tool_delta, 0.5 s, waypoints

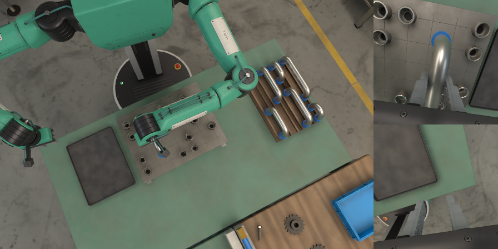R -544 1044 182, -1 100 1, -95 0 -30, 35. L -133 1043 197, 0 100 1, -90 0 -44, 24. Base. Camera 2081, -1 97 24, 100 1 0

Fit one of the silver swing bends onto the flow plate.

R500500500 L476589506499500500476 B500500500
